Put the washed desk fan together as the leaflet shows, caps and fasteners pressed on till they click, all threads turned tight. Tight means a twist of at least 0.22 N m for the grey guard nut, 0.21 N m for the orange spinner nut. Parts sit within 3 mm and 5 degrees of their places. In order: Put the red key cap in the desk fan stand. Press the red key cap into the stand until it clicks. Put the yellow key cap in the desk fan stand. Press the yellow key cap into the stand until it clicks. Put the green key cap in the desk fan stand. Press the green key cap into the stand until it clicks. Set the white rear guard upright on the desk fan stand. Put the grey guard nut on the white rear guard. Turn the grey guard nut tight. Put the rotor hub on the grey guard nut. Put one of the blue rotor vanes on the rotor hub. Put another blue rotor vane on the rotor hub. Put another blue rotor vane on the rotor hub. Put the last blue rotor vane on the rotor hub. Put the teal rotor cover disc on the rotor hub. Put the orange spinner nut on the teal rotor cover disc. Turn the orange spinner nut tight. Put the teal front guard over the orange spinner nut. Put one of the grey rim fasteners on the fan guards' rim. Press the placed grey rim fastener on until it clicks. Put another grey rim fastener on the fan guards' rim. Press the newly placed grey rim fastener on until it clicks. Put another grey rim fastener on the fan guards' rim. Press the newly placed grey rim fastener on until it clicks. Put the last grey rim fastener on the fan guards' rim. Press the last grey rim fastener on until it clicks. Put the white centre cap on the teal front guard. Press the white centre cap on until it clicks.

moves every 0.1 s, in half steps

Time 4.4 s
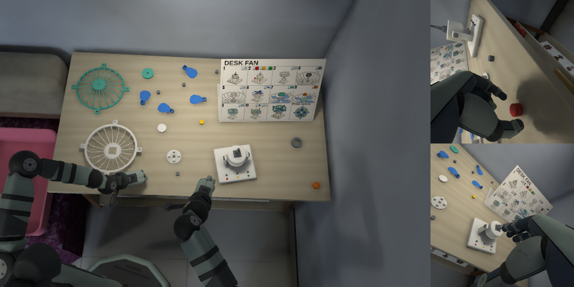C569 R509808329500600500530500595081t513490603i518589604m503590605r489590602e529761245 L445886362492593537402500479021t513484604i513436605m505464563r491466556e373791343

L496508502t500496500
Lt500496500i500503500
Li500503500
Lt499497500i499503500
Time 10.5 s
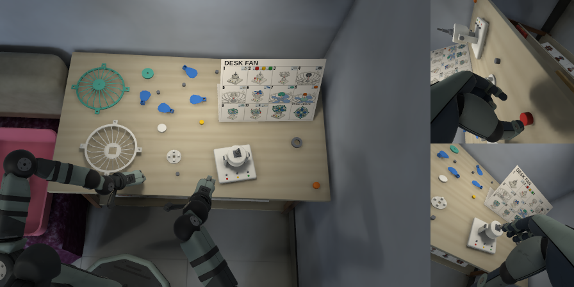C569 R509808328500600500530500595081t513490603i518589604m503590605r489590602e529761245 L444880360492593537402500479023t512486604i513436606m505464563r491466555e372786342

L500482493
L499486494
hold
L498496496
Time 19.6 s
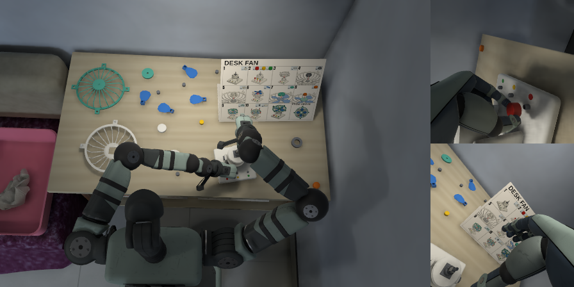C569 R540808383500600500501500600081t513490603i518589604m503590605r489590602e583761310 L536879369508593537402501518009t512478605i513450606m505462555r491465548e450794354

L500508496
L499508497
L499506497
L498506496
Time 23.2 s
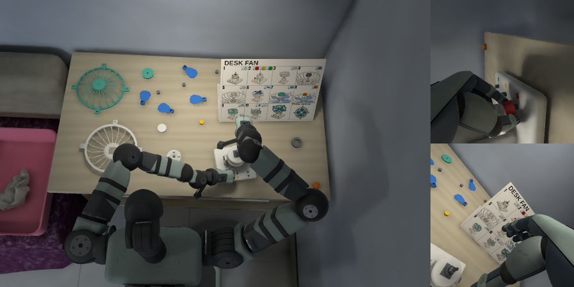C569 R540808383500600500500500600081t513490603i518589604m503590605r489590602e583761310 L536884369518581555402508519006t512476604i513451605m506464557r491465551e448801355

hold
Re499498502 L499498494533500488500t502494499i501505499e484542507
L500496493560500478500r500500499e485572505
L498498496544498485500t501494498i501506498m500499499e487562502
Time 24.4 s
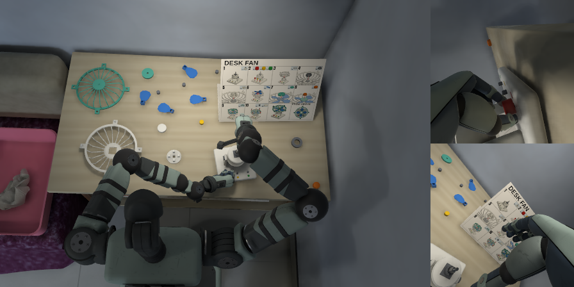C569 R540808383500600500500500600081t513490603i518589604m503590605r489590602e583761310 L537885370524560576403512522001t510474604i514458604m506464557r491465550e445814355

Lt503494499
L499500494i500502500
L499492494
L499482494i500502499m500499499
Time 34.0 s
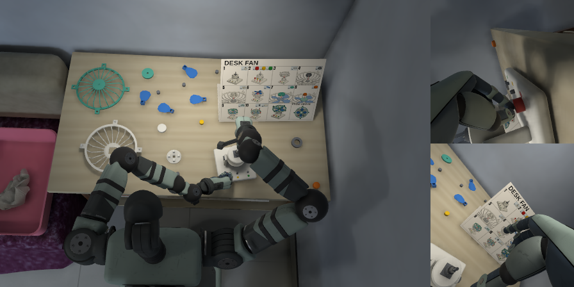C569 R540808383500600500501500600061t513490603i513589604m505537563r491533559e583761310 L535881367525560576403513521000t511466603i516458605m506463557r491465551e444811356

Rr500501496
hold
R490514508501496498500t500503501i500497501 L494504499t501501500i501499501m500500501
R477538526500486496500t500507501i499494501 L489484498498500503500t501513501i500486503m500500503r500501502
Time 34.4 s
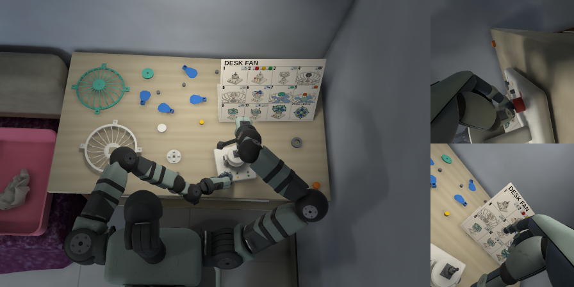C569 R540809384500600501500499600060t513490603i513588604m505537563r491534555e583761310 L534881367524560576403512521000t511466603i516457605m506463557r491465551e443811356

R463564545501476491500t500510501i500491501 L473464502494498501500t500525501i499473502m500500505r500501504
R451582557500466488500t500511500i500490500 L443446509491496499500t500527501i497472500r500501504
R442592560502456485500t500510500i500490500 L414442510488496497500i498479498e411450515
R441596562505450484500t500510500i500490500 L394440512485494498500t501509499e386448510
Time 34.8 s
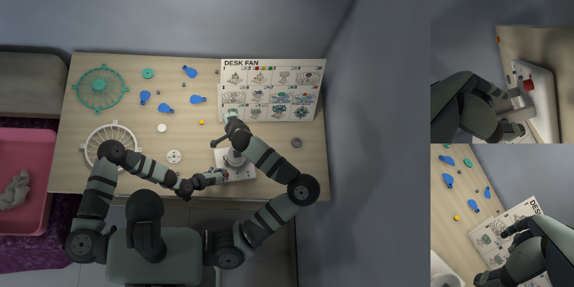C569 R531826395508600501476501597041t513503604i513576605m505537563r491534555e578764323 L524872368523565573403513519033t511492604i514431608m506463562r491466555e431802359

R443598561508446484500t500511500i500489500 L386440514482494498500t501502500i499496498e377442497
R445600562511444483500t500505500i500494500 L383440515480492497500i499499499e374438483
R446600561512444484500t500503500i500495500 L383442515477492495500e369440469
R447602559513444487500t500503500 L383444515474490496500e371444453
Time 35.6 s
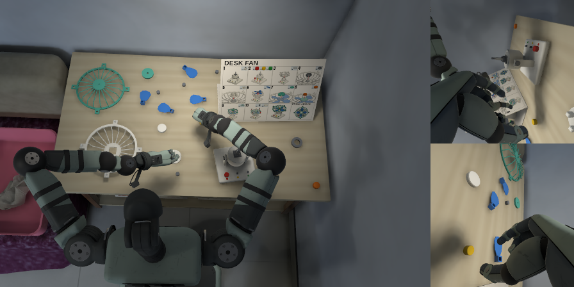C569 R510868422519594528417500556020t513516604i513560605m505537562r491534555e561786349 L474848374520583551403524501035t513494604i513429605m506463562r491466555e378781340

R478552524507480497500t499498500i499504500r500500501 L380448515475490491500
R487534513506488499500m500500501r500500501 L380448515475490491500
R494522506503494499500 L379448517476490490500
R499514502502496501500t500499500i500502500 L381448518476490490500e444536419
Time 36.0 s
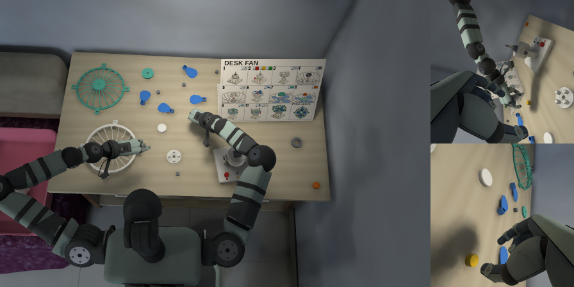C569 R506876426518593533412500547022t512515604i512563605m505537562r491534555e556792353 L452839377523589539405529491035t513494604i513428605m506463562r491466555e359783318

R500506500 L378448519476490490500e459538433
L378448519477490491500e473528445
R501500498 L379448517479490489500e483520459
L379450517480492490500e489510472
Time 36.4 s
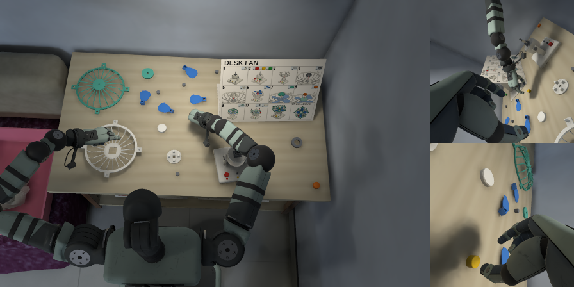C569 R506877426517593533411500546023t512514604i513564605m505537562r491534555e556793353 L424827380529592525409535478035t513494604i513428605m506463562r491466555e352790305

L379450517483492489500e497500486
L382450516485492491500e502486497
L398456512488494493500
L421466510490496496500
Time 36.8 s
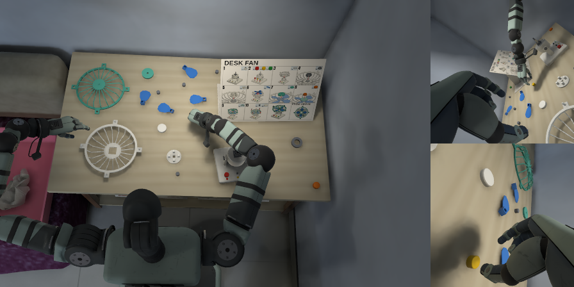C569 R506877426517593533411500546023t512514604i513564605m505537562r491534555e556793353 L403818383535592517413539470035t513494604i513428605m506463562r491466555e352789302

L451476507494498499500
L479488504
hold
hold
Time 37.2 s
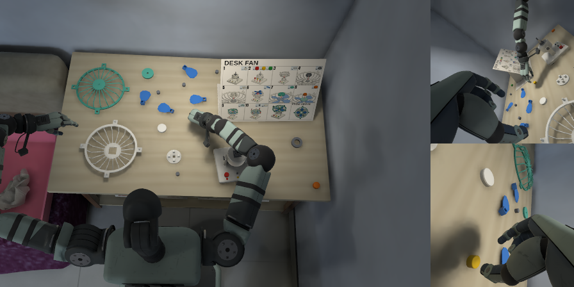C569 R506878426517593533411500546023t512514604i513564605m505537562r491534555e556793353 L394815385537592514414539467035t513494604i513428605m506463562r491466555e353786303

L502498497
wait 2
R504498498 L505498496
hold
L504498498
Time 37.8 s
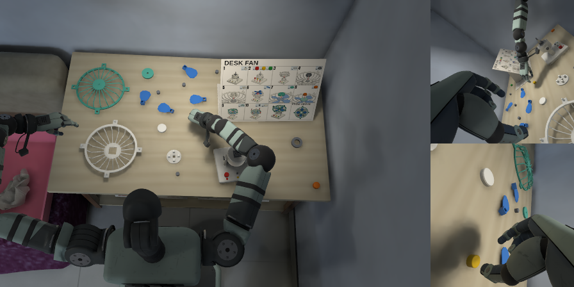C569 R506877426517593533411500546023t512514604i513564605m505537562r491534555e556793353 L394815384536592514414539467035t513494604i513428605m506463562r491466555e353786303

R502498497
hold
R504500498
R508516502501500498500
R515536509e497534505
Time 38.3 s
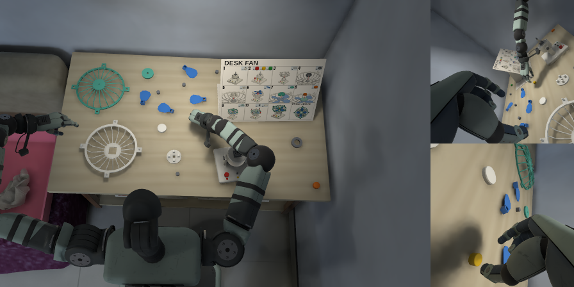C569 R507880427518593533411500546024t512514604i513564605m505537562r491534555e556794353 L394815384536592514414539467035t513494604i513428605m506463562r491466555e353786303

R516542512
R512538512t500502500i500499500
R506528509t500505500i500496500
R507522504t500505500
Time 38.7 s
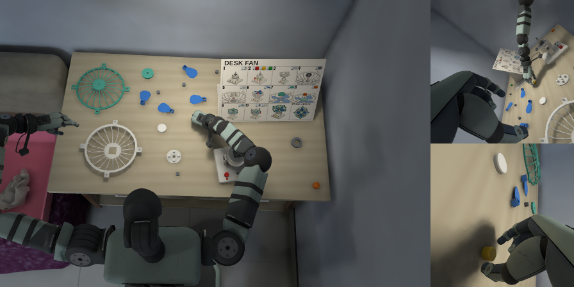C569 R509887430518593533411501546020t512517604i513562605m505537562r491534555e554801355 L394815385536592514414539467035t513494604i513428605m506463562r491466555e353786303

R504510500t500504500i500496500
R503502499t500504500i500496500
Ri500496500
Rt500504500i500496500
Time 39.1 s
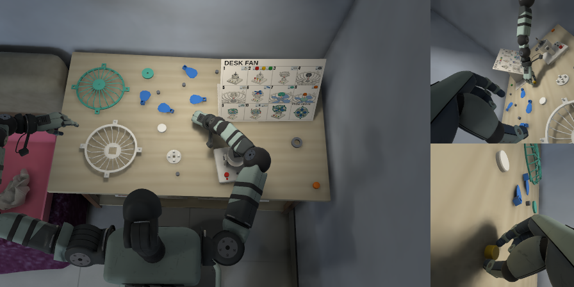C569 R509888430518593533411500546013t513521604i513558605m505537562r491534555e554802355 L394815384536592514414539467035t513494604i513428605m506463562r491466555e353786303

Rt500504500i500496500
Rt500504500i500496500
Rt500504500i500496500
Rt500499500i500499500
Rt500504499i500496499m500500499r500500499
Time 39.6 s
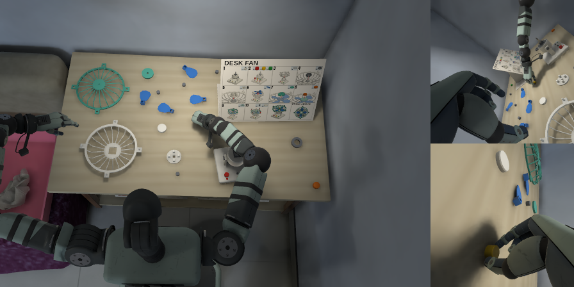C569 R509888430518593533411500546008t513525605i513555606m505537562r491534555e554802355 L394815384536592514414539467035t513494604i513428605m506463562r491466555e353786303

Rt501506498i501494498m500500497r500500497
Rt501507498i501494498
Rm500500497
R502496497m500500497r500500498
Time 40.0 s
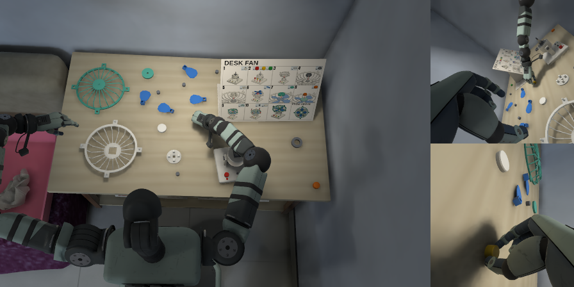C569 R509888430518593533411500546007t513525604i513554605m505537559r491534553e554802355 L394815384536592514414539467035t513494604i513428605m506463562r491466555e353786303

R499480490t500506499r500500498
R495460478500498500500m500500497r500500498
R486456442500494500500
R484466401500488500500m500500498r500501498
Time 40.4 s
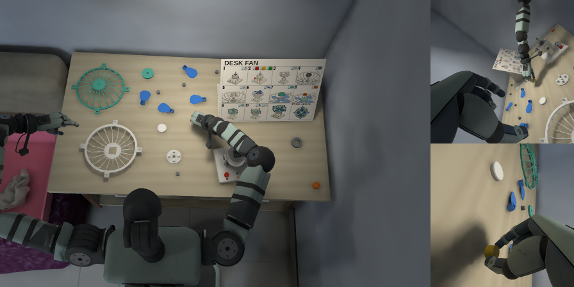C569 R508882424517593534410500544007t513525604i513554605m505537556r491534550e558796353 L394815385536592514414539467035t513494604i513428605m506463562r491466555e353786303

R494474376500484500500e564466462
R510476370499482502500
R523478371499480502500
R536480374499478502500
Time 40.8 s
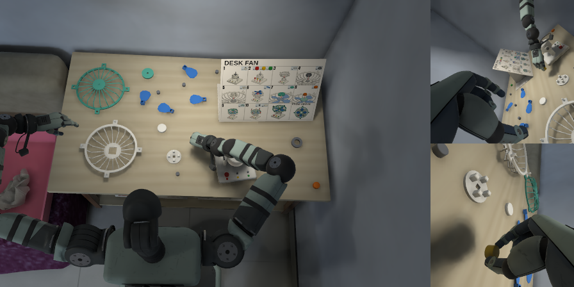C569 R508877398512593536405500533007t513525604i513554605m506537555r491535549e573788343 L394815384536592514414539467035t513494604i513428605m506463562r491466555e353786303

R550484378498478499500
R562486381498478499500e585504404
R574490388497478501500e591522382
R585492400499478502500
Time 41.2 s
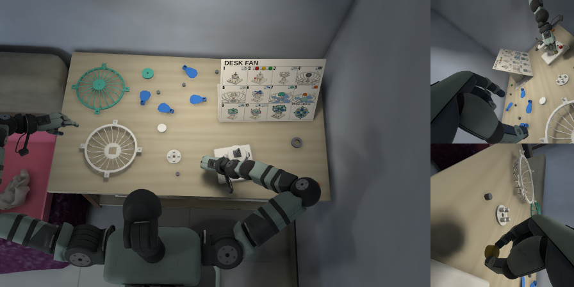C569 R520874373507593537401500517007t513525604i513554605m506537555r491535549e591789322 L394815384536592514414539467035t513494604i513428605m506463562r491466555e353786304

R598498424500480500500
R605506452498482499500
R589514489497486501500
R568516519497490501500
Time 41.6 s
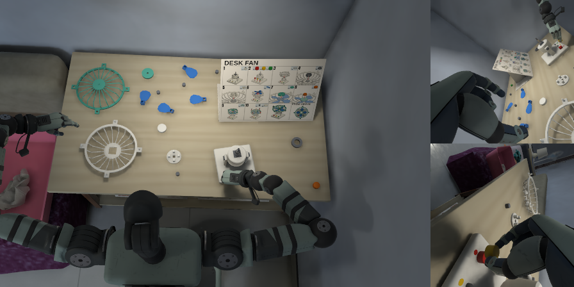C569 R539875363501593538400499504007t513525604i513554605m506537555r491535549e602801297 L394814384536592514414539467035t513494604i513428605m506463562r491466555e353786304

R547514531
R526508526499496497500
R512504515
R507500507
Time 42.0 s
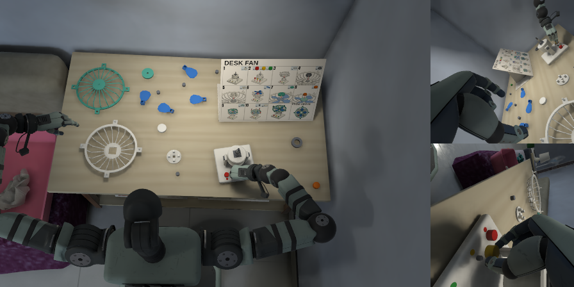C569 R546877368501593537400500501007t512525604i513554605m506537555r491535549e601798301 L394815385536592514414539467035t513494604i513428605m506463562r491466555e353786304

R505500503
hold
hold
hold
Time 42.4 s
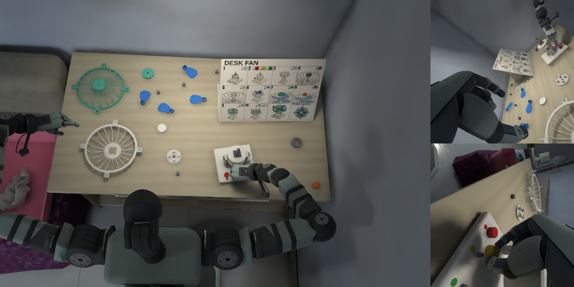C569 R547877369501593537400500501007t512525604i513554605m506537555r491535549e601798301 L394815384536592514414539467035t513494604i513428605m506463562r491466555e353786304

R502502501
R502504504
R504506505502500501500
R505506503
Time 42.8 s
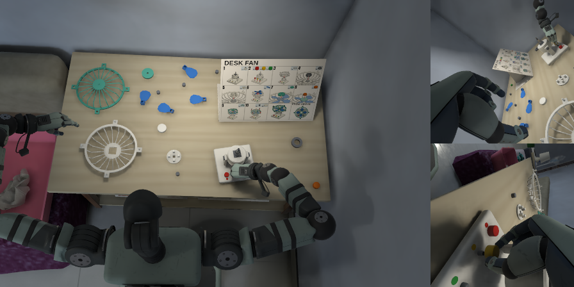C569 R547878370500593537400500501007t512525604i513554605m506537555r491535549e600797303 L394815384536592514414539467035t513494604i513428605m506463562r491466555e353786304

R503506499
hold
R500504500t501505498i500496499
R500504500t501504499i500497500m500500501r500500501
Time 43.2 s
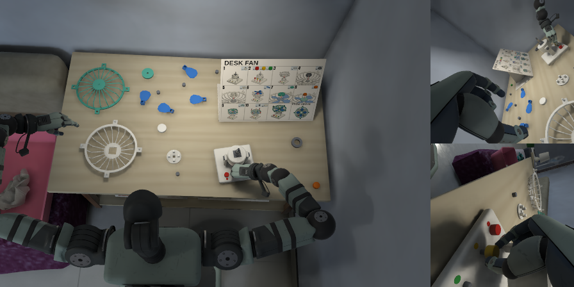C569 R547879370500593538400500501007t513525604i513554605m506537555r491535549e600797303 L394815384536592514414539467035t513494604i513428605m506463562r491466555e353786304

R503508499
R503512499t501505499i501495499
R500512500i501493498
R500508500i501494498
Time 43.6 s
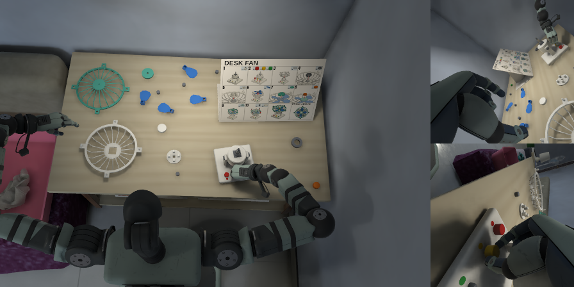C569 R547881370500593538400500501007t513526604i513554605m506537556r491535550e600797304 L394815384536592514414539467035t513494604i513428605m506463562r491466555e353786304

Rt501506499
Ri501494499
Rt501507498m500500499r500500499
hold
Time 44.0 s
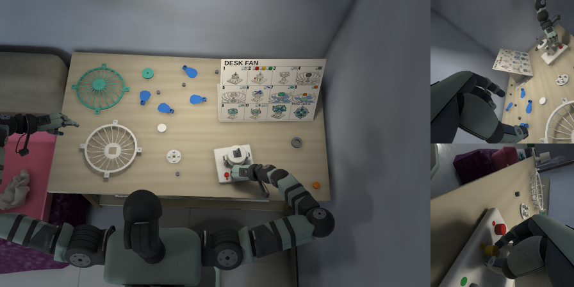C569 R547882370500593538400500501007t513525604i513554605m506537556r491535550e600797305 L394815384536592514414539467035t513494604i513428605m506463562r491466555e353786304

Rt500505499i500495499
Rt500502500i500498500m500500501
Rt500499500i500501500m500500501r500500501
hold
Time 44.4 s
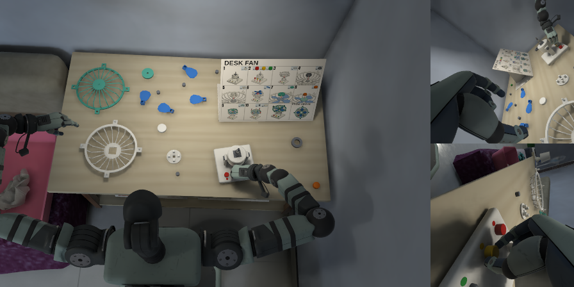C569 R547882370500593538400500501008t513525605i513554606m506537556r491535549e600797305 L394815384536592514414539467035t513494604i513428605m506463562r491466555e353786304

Rt500499500i500501500
Rt500499500i500501500
Rt500498500i500502500
hold
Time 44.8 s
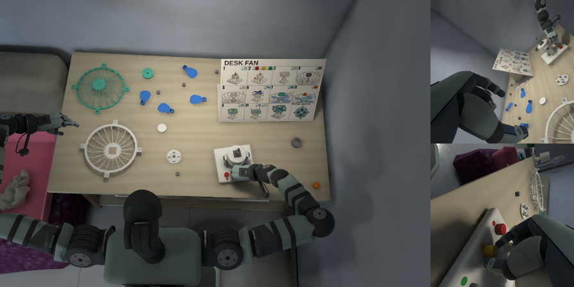C569 R547882370500593538400500501011t513523605i513556606m506537556r491535550e600797305 L394815384536592514414539467035t513494604i513428605m506463562r491466555e353786304

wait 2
Rr500500499
R500492500
R501486498t500502500i500497500m500500507r501499505
R503484499t500505500i500494500
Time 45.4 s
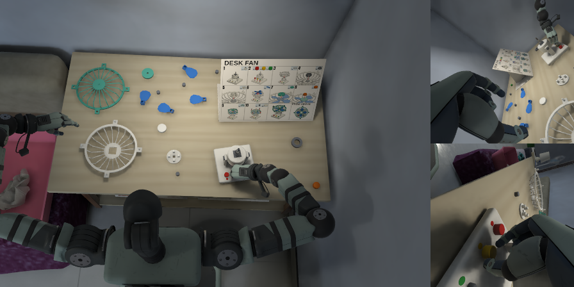C569 R547881370501593538400500501012t513522604i513557606m506537557r491535551e600797304 L394815384536592514414539467035t513494604i513428605m506463562r491466555e353786304

R502486501i500493500r500499505
R500490500t500505500i501493500r500500502
Rt500504500i501493500
R500498500t500504500i501493500
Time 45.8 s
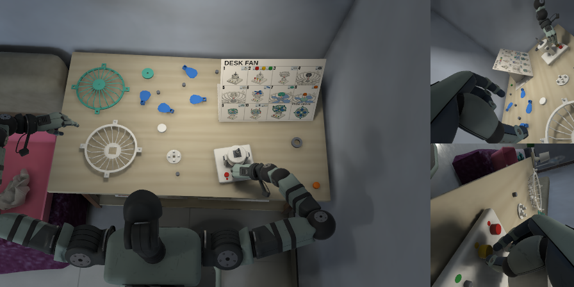C569 R547879370500593537400500501002t513528605i514549606m506537563r492534555e600797303 L394815384536592514414539467035t513494604i513428605m506463562r491466555e353786304

Rt500505500i501493499
Rt500505500
Rt500505500
Rt500505500
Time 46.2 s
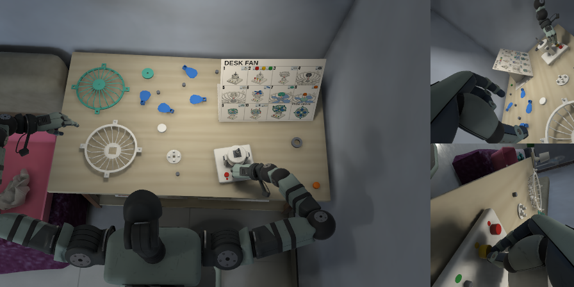C569 R547879370500593538400500501000t513532605i514543605m506537563r492534555e600797303 L394815384536592514414539467035t513494604i513428605m506463562r491466555e353786304

Rt500506498i501494498m500500499
R500500500t500505498i500495498m500500497r500500498
R499500502501500498500
R497502501i501495498m500500497r500500498
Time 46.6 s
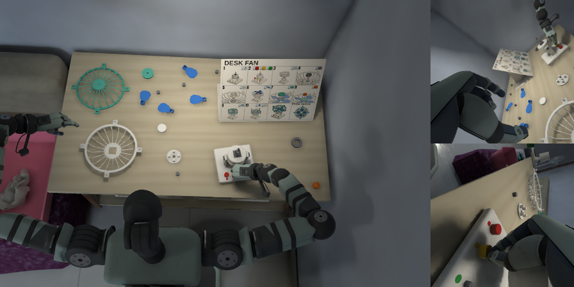C569 R547879370501593538400501501000t512534605i514542605m506537560r492534554e600797303 L394815384536592514414539467035t513494604i513428605m506463562r491466555e353786304

R499506502r500500498
R500508500m500500498r500501498
R502510501
R503512499t501512496i501489496
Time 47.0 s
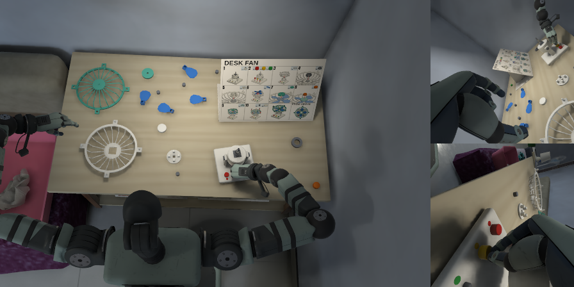C569 R547880371501592539400501500000t512533605i515542605m506537558r491535551e600797304 L394815384536592514414539467035t513494604i513428605m506463562r491466555e353786304

R503514499t502519492i503482492m500500498r500500499
R503516499t503521491i504481491m500500497r500500498
Rt503512496i502490496
Rt503507498i500497499m499500500
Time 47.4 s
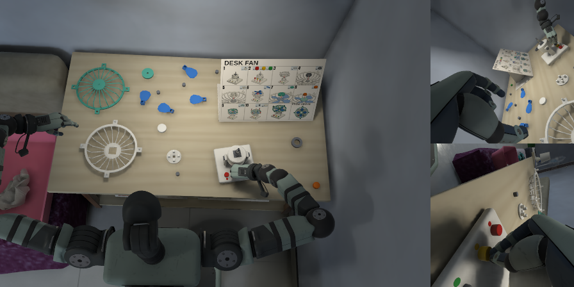C569 R546880371501592539400501500000t509534604i515538604m506537556r491535550e600797305 L394815384536592514414539467035t513494604i513428605m506463562r491466555e353786304

Rt504506499i500498500m500500502r500500502
Ri500499500m500500503r500500503
Rt503506499i500499500m500500503r500500503
Rt503503500i499503501m500500503r500500503
R506510499m500500503
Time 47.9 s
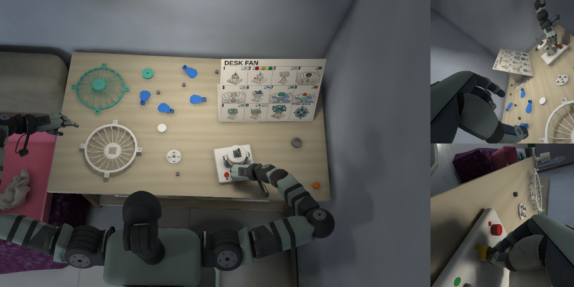C569 R546880371501592539400501500000t510532605i515539604m505537558r491534552e600797305 L394815384536592514414539467035t513494604i513428605m506463562r491466555e353786304

R505490491496502500500t503497500i499510502
R504464482493504503500t502484500i498522503m500500502r500500502
R496426469492506509500t501476499i498524500m500500502
R490398459489510514500t500479499i499526499r500499502
